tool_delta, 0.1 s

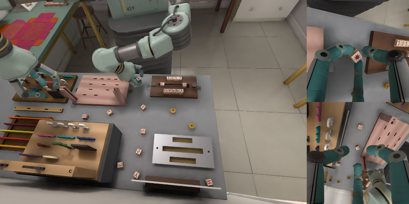R -373 360 270, 0 100 0, 26 0 97, 38, tips 0 -27 146, 24 13 147, -23 13 147. L -116 582 470, 40 87 30, 70 -50 51, 24, tips 0 19 145, 17 -8 146, -19 -10 146. Base. Camera 640, -6 87 49, 100 7 0

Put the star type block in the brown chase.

R500500500500500500501t500500500i500500500m500500500 L500500496500500500485t500500500i498499500m503500500 B500500500
